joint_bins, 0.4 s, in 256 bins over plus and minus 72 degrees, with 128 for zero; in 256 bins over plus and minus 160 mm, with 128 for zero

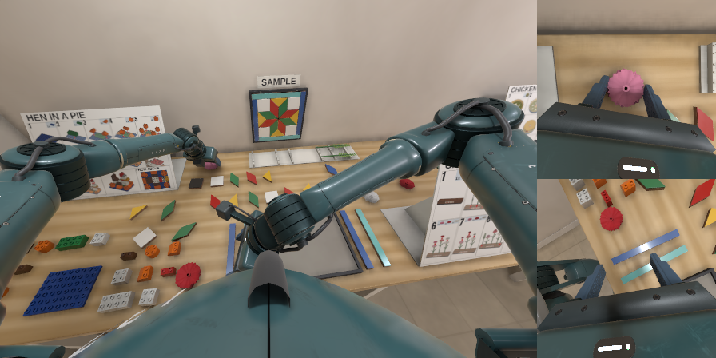R joints 92 17 -110 129 -121 49 40, 271 72 114, 7 50 -87, 99 -13 1, 79. L joints 80 29 -106 54 -99 40 27, 690 244 32, 50 -7 -86, -13 -99 0, 60. Torso joints 452. Base. Head 0 46. Camera 110 -1 531, 70 0 -72, 0 -100 0

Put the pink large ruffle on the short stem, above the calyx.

117 101 127 104 122 130 134 182 144 134 126 156 119 142 150 117 130 128 128 128 128 128
